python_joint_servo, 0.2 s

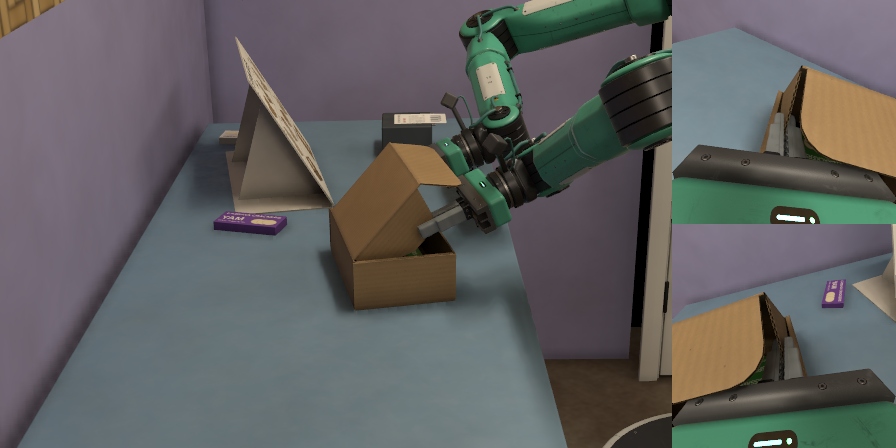R joints 68 35 -99 113 -5 -79 106, 651 -116 122, 93 -2 -37, -7 -99 -11, 3. L joints 87 26 -122 112 4 -83 125, 648 99 121, 93 5 -37, 9 -99 11, 3. Torso joints 634. Base. Camera 987 1602 727, -12 -92 -36, -99 15 -4
right.servo_j([1.194, 0.614, -1.726, 1.965, -0.092, -1.379, 1.846])
right.gripper.move(0.003)
left.servo_j([1.520, 0.453, -2.122, 1.950, 0.076, -1.444, 2.189])
left.gripper.move(0.003)
torso.move(0.634)
base.move(0.000, 0.000, 0.000)

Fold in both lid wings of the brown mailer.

right.servo_j([1.140, 0.595, -1.773, 1.928, -0.282, -1.421, 1.913])
right.gripper.move(0.000)
left.servo_j([1.462, 0.418, -2.180, 1.915, -0.082, -1.534, 2.247])
left.gripper.move(0.000)
